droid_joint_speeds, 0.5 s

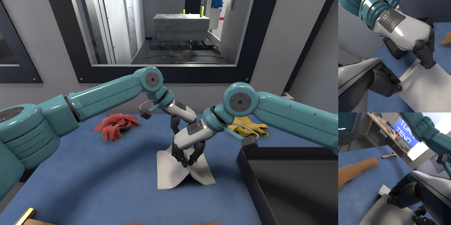R joints 92 35 -76 102 99 -66 -28, 483 -50 98, 0 0 -100, -2 100 0, 0, tips 15 37 125, 21 50 126, 5 53 126. L joints 98 9 -81 61 105 -66 -41, 585 -46 98, 0 0 -100, -3 100 0, 0, tips 15 -37 125, 21 -50 126, 4 -52 125. Torso joints 200. Base. Head 0 36. Camera 203 0 469, 81 0 -58, 0 -100 0

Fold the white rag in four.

[0.23, -0.07, 0.05, -0.03, 0.12, -0.10, 0.16, 1.00, 0.000, 0.000, 0.000, 0.000, 0.000, 0.000, 0.000, 0.000, 0.000, 0.20, 0.02, 0.03, -0.02, 0.14, -0.15, 0.00, 1.00, 0.000, 0.000, 0.000, 0.000, 0.000, 0.000, 0.000, 0.000, 0.000, -0.002, 0.000, 0.000, 0.000, 0.00, 0.00]
